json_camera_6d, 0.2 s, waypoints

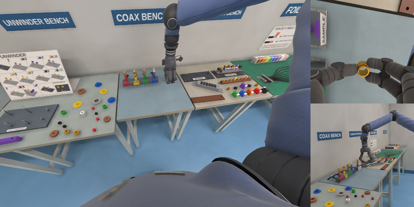R 93 -162 731, 3 70 71, 25 69 -68, 14, tips 0 -20 158, 15 17 160, -15 16 160. Base. Camera 561, 0 -64 -77
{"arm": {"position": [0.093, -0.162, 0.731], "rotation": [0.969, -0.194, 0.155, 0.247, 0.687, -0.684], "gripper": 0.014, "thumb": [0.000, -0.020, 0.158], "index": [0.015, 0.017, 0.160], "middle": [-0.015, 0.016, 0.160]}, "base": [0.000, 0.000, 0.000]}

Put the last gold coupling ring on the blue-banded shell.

{"arm": {"position": [0.053, -0.217, 0.740], "rotation": [0.853, -0.402, 0.333, 0.520, 0.594, -0.614], "gripper": 0.000, "thumb": [0.000, -0.015, 0.155], "index": [0.015, 0.012, 0.158], "middle": [-0.015, 0.013, 0.157]}, "base": [-0.001, 0.000, 0.000]}
